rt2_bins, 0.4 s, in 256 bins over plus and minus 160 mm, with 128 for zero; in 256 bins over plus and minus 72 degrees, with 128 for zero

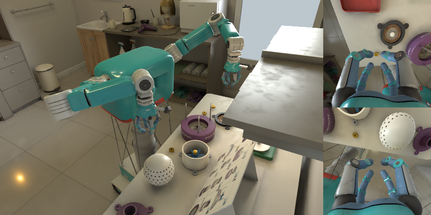R 401 -276 215, 0 0 -100, -38 -92 0, 28, tips 0 -21 123, 20 0 123, 0 21 123, -21 0 123. L 444 297 196, 0 -1 -100, 79 -61 1, 29, tips 0 21 123, 21 0 123, 0 -21 123, -21 0 123. Base. Camera 961 -734 783, -60 58 -55, 72 69 -6

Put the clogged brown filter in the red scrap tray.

0 128 128 128 128 128 128 198 128 128 128 128 128 128 128 128 128 128 128 128 124 77 128 128 128 128 229 128 122 126 119 128 125 128 137 125 138 128 124 128 128 128
